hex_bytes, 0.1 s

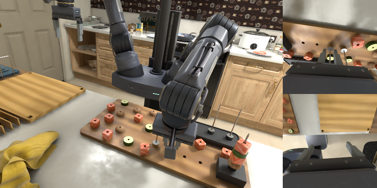R -311 159 800, 0 100 0, -94 0 34, 110. L 130 377 403, 14 91 38, -94 0 35, 24. Base. Camera 421, 4 46 88, 100 -9 0

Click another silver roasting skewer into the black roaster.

800800800800800800000803804808800800800FFF800800800
